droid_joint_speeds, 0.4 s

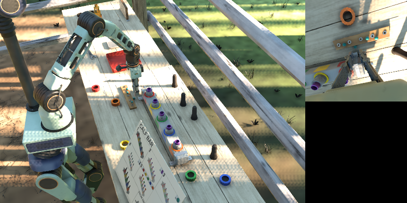R joints -30 42 10 100 -11 39 38, 432 307 60, 0 0 -100, -15 99 0, 22. Torso joints 395. Base. Camera 309 -1188 1268, 11 75 -65, 98 -19 -5

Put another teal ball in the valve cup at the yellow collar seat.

[-0.01, 0.04, -0.01, -0.01, 0.00, -0.02, 0.01, 0.84, 0.000, 0.000, 0.000, 0.000]
